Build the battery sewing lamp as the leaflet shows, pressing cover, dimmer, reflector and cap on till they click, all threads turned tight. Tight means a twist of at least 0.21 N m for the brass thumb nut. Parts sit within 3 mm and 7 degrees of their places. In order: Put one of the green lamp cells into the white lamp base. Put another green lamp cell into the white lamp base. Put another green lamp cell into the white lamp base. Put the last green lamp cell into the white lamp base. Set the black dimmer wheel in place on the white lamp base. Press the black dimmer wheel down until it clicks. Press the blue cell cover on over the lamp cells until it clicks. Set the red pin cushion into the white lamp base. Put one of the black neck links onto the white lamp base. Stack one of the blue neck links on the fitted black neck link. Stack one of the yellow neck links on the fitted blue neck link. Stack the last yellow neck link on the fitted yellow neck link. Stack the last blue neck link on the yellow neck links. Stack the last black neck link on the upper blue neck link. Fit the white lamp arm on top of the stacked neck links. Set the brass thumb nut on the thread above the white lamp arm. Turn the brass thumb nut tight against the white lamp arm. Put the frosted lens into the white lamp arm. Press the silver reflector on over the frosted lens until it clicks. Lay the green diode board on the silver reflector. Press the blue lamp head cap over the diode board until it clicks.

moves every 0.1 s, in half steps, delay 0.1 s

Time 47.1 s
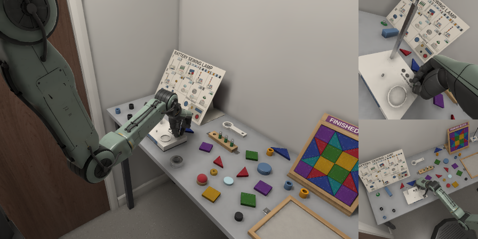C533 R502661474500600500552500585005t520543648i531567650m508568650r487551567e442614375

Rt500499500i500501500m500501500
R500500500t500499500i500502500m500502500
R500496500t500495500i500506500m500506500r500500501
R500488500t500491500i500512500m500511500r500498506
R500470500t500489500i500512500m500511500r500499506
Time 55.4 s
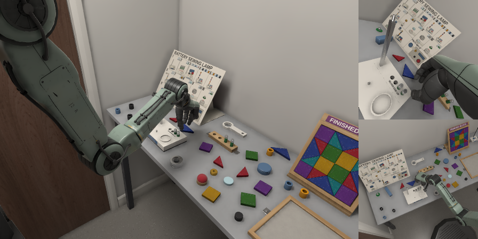C533 R512650476498600502551499586032t519531648i531581650m508582649r487548579e449612381

R605496482499518498500
R599496483499518498500
R596498484499518498500
R594498484499516498500
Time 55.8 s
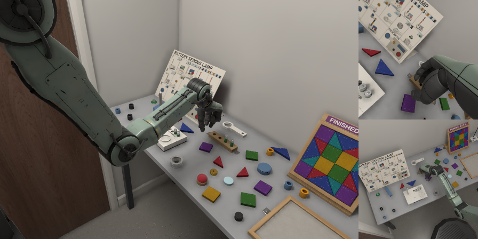C533 R538650471499600501564500576031t519531648i531581650m508581650r487548580e463607388

R588500484499516498500
R564512489499512498500
R538524495500506498500
R517518498500504498500
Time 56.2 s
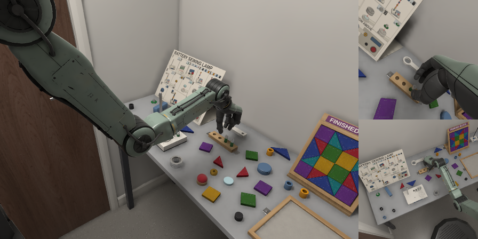C533 R554651468499600500571501570031t519531648i531581650m508581650r487548580e470603390

hold
R498500500
hold
R498502500i500498500m500498500
